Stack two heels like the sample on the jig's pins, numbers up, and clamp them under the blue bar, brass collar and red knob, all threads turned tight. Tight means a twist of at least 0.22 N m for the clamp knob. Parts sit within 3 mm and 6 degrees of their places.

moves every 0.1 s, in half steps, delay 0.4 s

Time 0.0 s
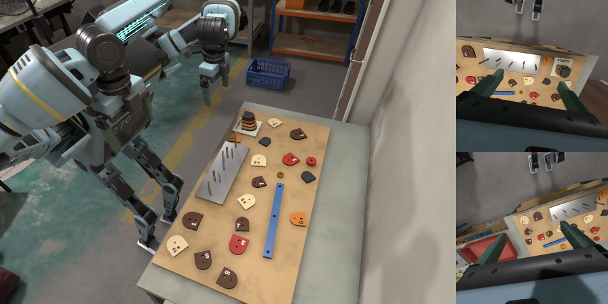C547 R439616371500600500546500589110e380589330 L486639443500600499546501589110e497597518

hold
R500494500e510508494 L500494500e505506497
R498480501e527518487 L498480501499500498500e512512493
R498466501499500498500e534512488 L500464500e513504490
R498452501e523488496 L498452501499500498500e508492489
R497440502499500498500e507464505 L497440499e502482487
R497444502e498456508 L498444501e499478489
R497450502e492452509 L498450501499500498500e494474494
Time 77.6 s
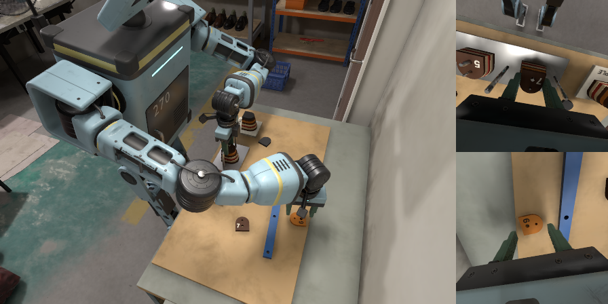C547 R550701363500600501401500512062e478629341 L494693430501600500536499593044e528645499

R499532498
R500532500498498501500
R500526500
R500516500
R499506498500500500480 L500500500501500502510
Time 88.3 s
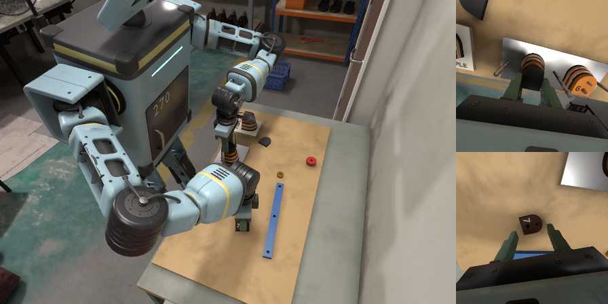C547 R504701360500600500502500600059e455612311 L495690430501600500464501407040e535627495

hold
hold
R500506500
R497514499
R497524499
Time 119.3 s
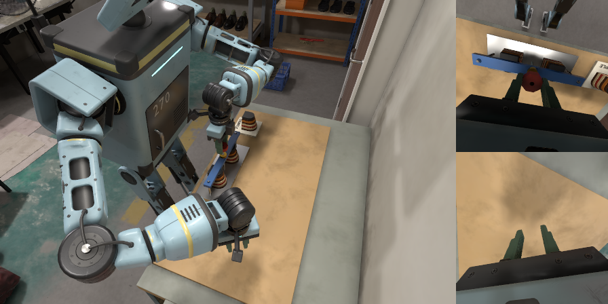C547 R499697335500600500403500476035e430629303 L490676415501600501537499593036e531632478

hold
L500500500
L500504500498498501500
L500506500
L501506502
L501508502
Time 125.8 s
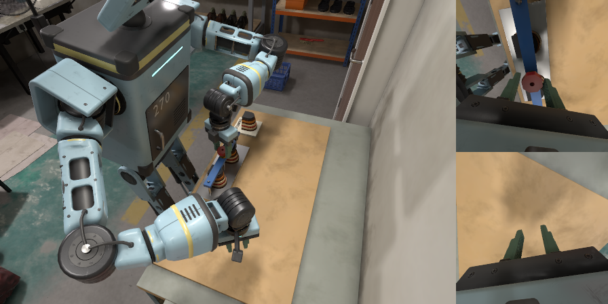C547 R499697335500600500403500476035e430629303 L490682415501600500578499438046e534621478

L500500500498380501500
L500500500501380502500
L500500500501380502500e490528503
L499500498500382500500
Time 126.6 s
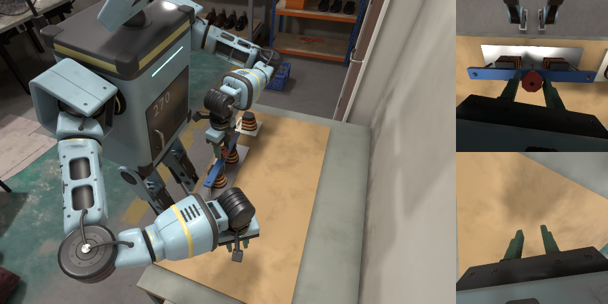C547 R499697335500600500403500476035e430629303 L490681415500600500545500590046e531633480

L500500500500466500500
L500500500500488500500
hold
L499500498497504499500
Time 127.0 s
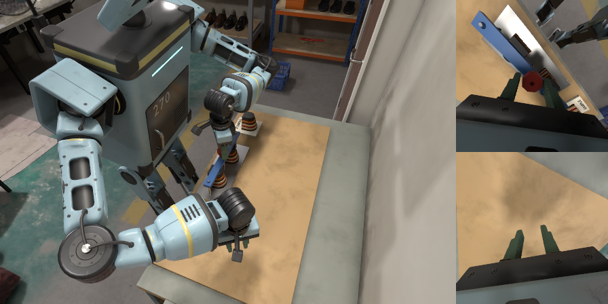C547 R499697335500600500403500476035e430629303 L490681415500600500471500596046e528640480

L499500498497538499500
L499500498500584500500
L499500498500610500500
L500502500500616500500e515464498
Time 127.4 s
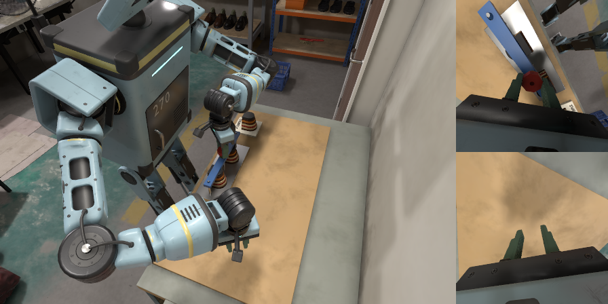C547 R499697335500600500403500476035e430629303 L490682415500600501462500592036e528641480

L500502500500616500500
L500502500500616500500
L500502500500616500500
L498502501500616500500
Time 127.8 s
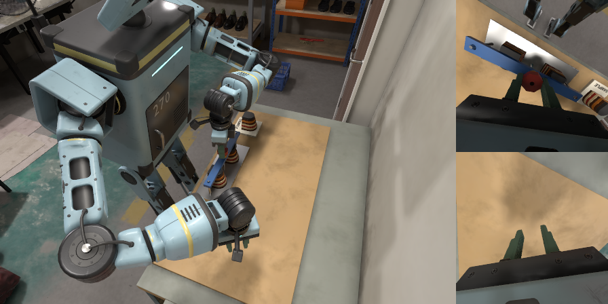C547 R499697335500600500403500476035e430629303 L490682415500600500522500598036e530637480

L498502501500616500500e509468495
L498502501500616500500
L500502500500614500500
L500502500500616500500
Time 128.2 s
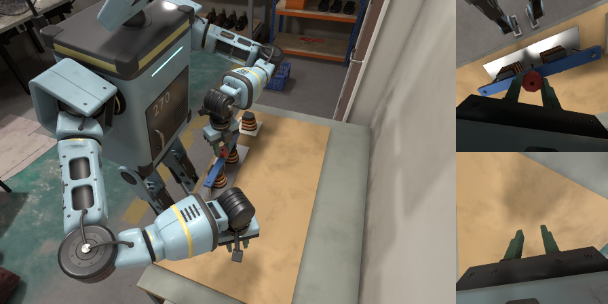C547 R499697335500600500403500476035e430629303 L490682415500600500583500556036e532630479

L501502502499616498500
L501502502500616500500
L501502502500616500500
L501502502499616498500e503472494
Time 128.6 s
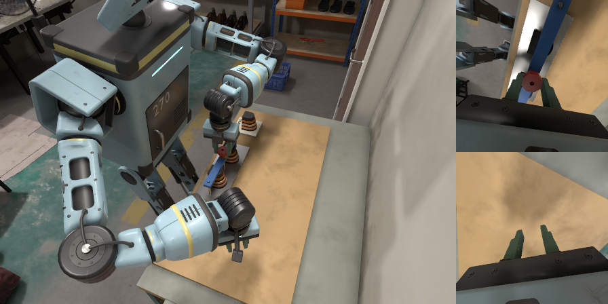C547 R499697335500600500403500476035e430629303 L490681415500600500596500474036e534624478

L501502502500618500500
L501502502500616500500
L501502502500614500500
L501502502500616500500
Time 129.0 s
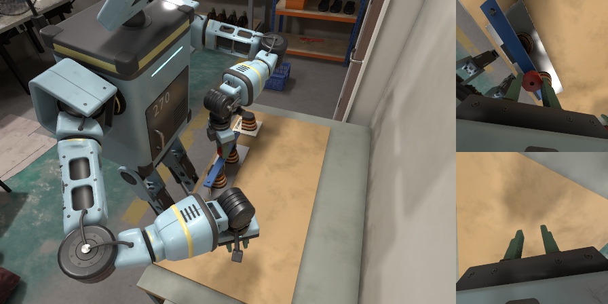C547 R499697335500600500403500476035e430629303 L490681415500600500533500406036e534619477

L500502500500616500500
L500502500500616500500
L500502500500616500500e500478496
L500502500500616500500
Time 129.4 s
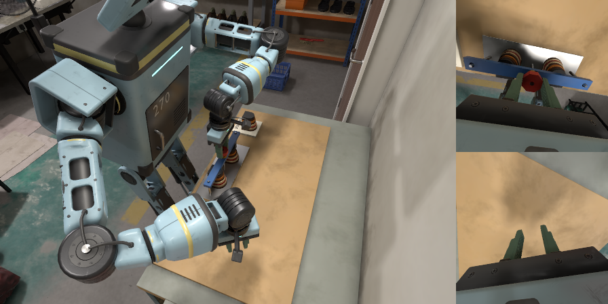C547 R499697335500600500403500476035e430629303 L490681415501600500450501413036e535614476

L500502500500616500500
L498502501500612500500
L498502501500578500500
L498502501500532500500
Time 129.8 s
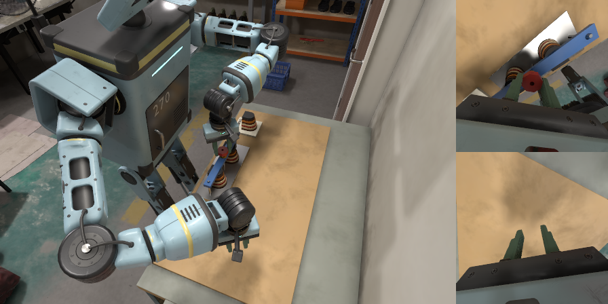C547 R499697335500600500403500476035e430629303 L490682415501600500402501481036e535610475

hold
hold
L500500500500500500500
hold
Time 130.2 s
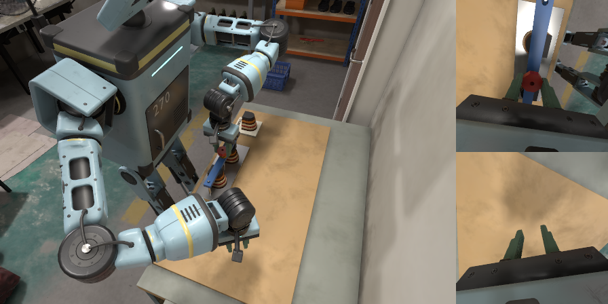C547 R499697335500600500403500476035e430628303 L490682415501600500410501544036e535606474

hold
hold
L500500500500500500510
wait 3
L500500500500488500500
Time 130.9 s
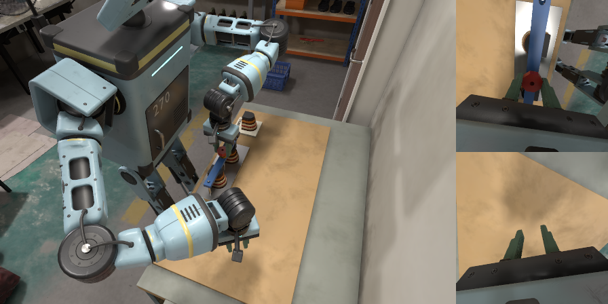C547 R499697335500600500403500476035e430628303 L490682415501600500412501547036e535606474

L500502500500444500500
L500502500500402500500
L500502500500386500500
L500500500500382500500
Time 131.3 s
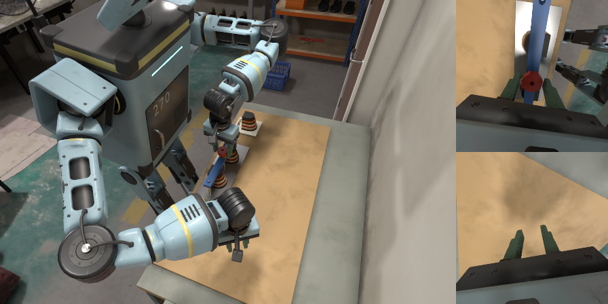C547 R499697335500600500403500476035e430628303 L490682415501600500411501546046e535606474

L500500500500380500500e500516504
L500500500500380500500
L500500500500382500500
L500500500500382500500
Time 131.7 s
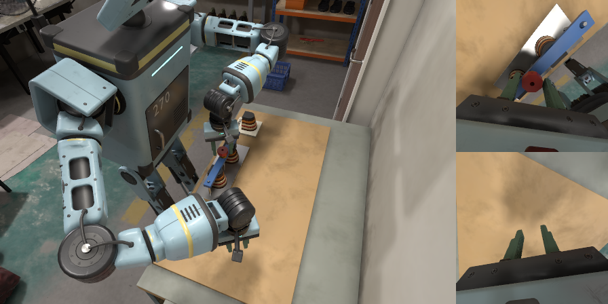C547 R499697335500600500403500476035e430628303 L490682415501600500402501478046e535610475

L500500500500380500500
L500500500500380500500e497518504
L500500500500380500500
L499500498500382500500
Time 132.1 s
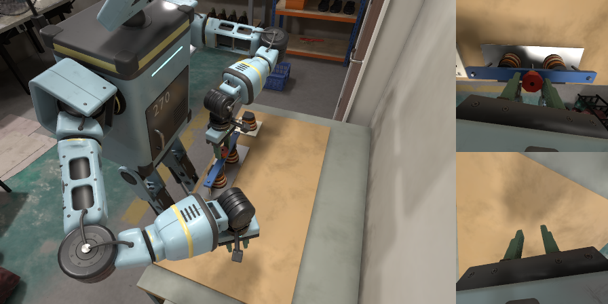C547 R499697335500600500403500476035e430629303 L490682415500600500456500410046e535614476

L499502498500382500500
L500500500500380500500
L500500500500380500500e496522505
L500500500500382500500
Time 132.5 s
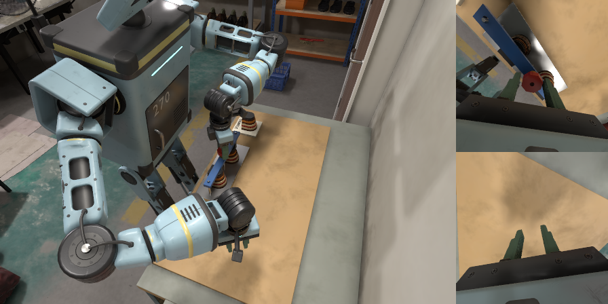C547 R499697335500600500403500476035e430628303 L490682415500600500542500409046e534618477

L500500500500380500500
L500500500500378500500
L500500500500382500500
L500500500500380500500e493526504
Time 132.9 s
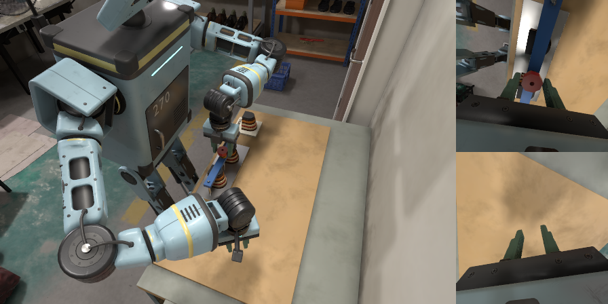C547 R499697335500600500403500476035e430628303 L490682415501600500597499474046e533624478

L500500500498380501500
L502500499498382501500
L500500500501382502500
L500500500500388500500e489524501
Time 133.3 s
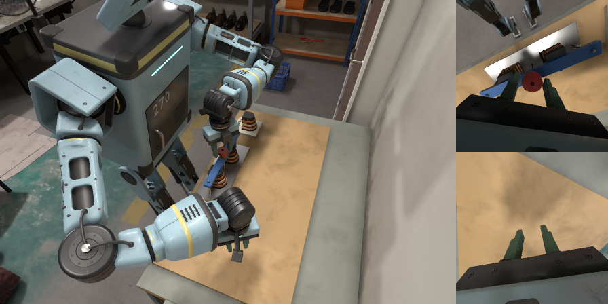C547 R499697335500600500403500476035e430628303 L490682415501600500580499559046e532631479

L500500500500414500500e502496499
L500500500500444500481e506486499
L500502500500474500500
L500500500500492500500
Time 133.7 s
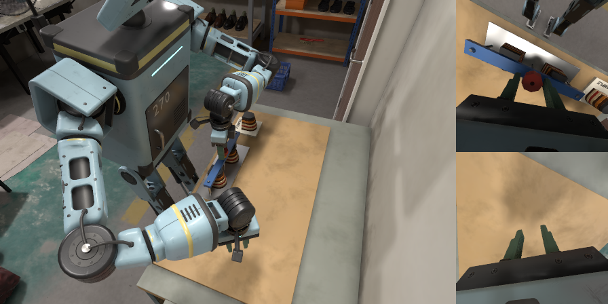C547 R499697335500600500403500476035e430628303 L490682415500600500506500600046e529638480

hold
L499500498500512500500
L499500498500552500500
L499500498500592500500
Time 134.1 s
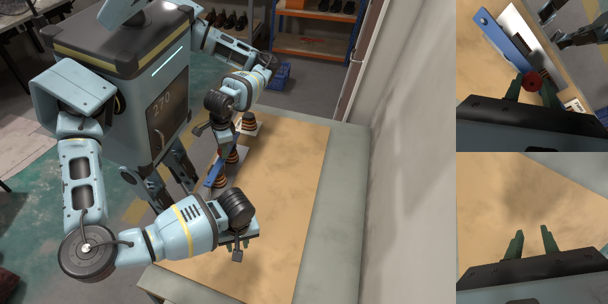C547 R499697335500600500403500476035e430628303 L490682415501600500470500595036e530637480

L500500500500610500500
L500500500500614500500e511464496
L500500500500616500500
L500500500500614500500
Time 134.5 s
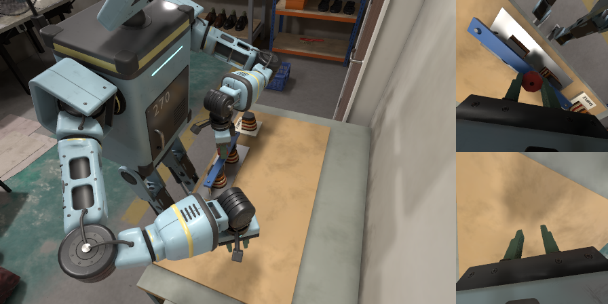C547 R499697335500600500403500476035e430628303 L490682415501600500495500600036e530636480

L500500500500612500500
L500500500500614500500
L500502500500614500500
L500502500500614500500e506470494
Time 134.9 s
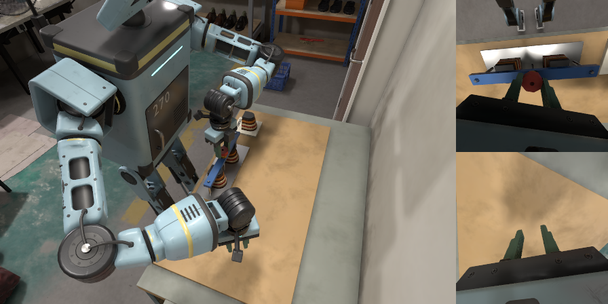C547 R499697335500600500403500476035e430628303 L490682415500600500564500577036e532629479

L500502500499614498500
L500502500499614498500
L501502502499614498500
L501502502499614498500
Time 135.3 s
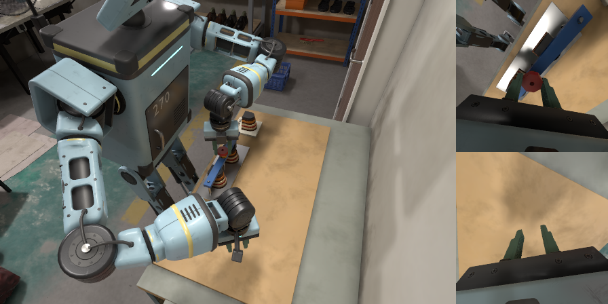C547 R499697335500600500403500476035e430628303 L490682415500600500600500504036e533624478

L501502502499616498500
L501502502500614500500
L501502502500614500500e502476495
L501502502500614500500
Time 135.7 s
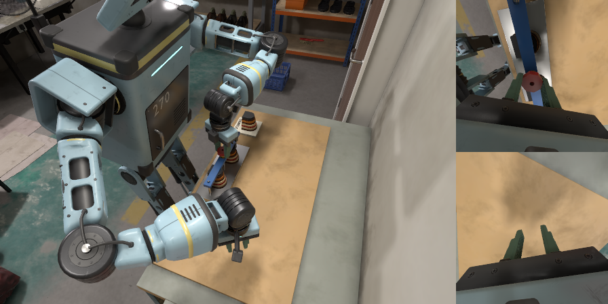C547 R499697335500600500403500476035e430628303 L490682415500600500561500421036e534618477

L501502502500614500500
L500502500498614501500
L500502500498614501500
L500502500500614500500
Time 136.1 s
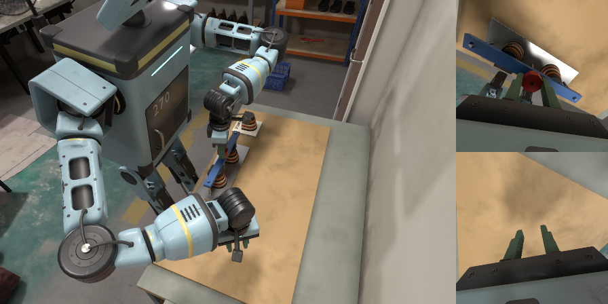C547 R499697335500600500403500476035e430628303 L490682415500600500481501402036e535614476

L500502500500614500500e500478496
L500502500500612500500
L500502500500614500500
L500502500500604500500
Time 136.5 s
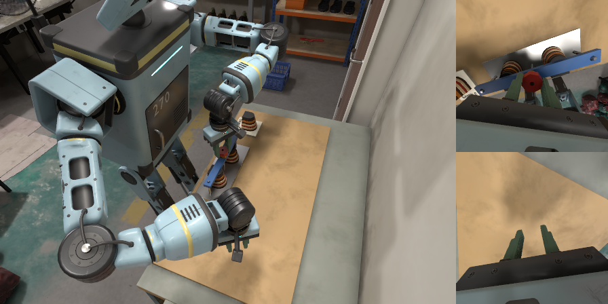C547 R499697335500600500403500476035e430628303 L490682415501600500414501449036e535610475

L498502501500562500500
L498502501500522500500
hold
hold
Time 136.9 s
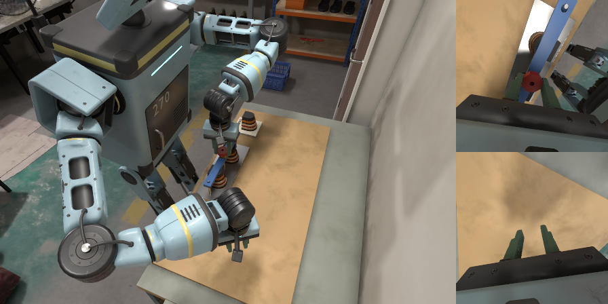C547 R499697335500600500403500476035e430628303 L490682415501600500405501530036e534606474

L498502501501500502510
hold
L500502500500498500500
hold
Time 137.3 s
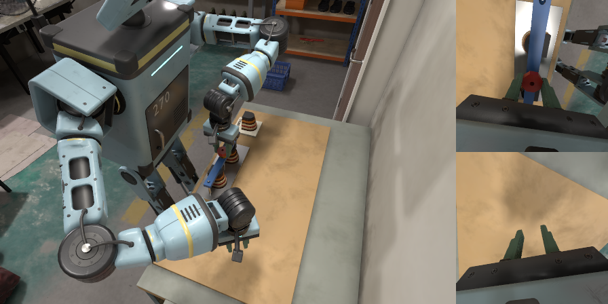C547 R499697335500600500403500476035e430628303 L490682415501600500412501547036e534605473

L500500500500488500500
L500500500500446500500
L500500500500404500500e502510503
L500500500500384500500
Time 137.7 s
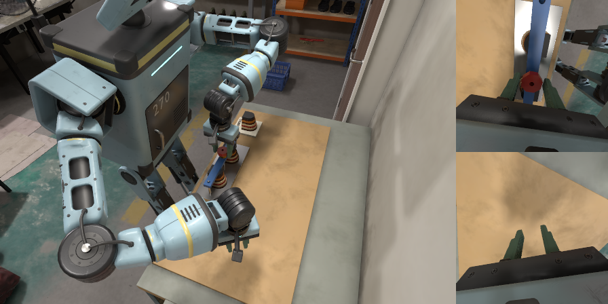C547 R499697335500600500403500476035e430628303 L490682415501600500412501547046e534605473

L500498500500380500500
L500498500500380500500
L500500500500380500500
L500502500500380500500e499516503
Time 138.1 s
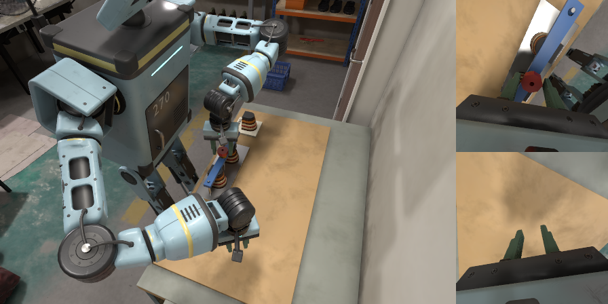C547 R499697335500600500403500476035e430628303 L490682415500600500401500511046e535606474

L500500500500380500500
L502500499500382500500
L500500500500382500500
L500500500500380500500
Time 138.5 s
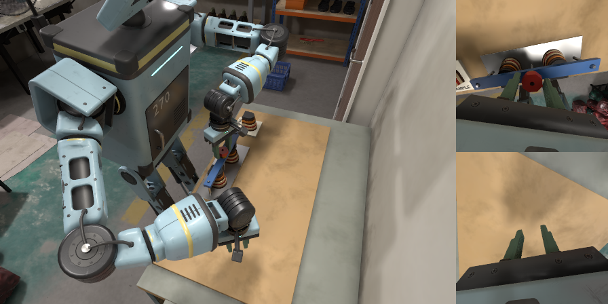C547 R499697335500600500403500476035e430628303 L490682415500600500437500422046e535611475

L499500498500380500500e498518501
L500500500500380500500
L500500500500380500500
L500500500500380500500
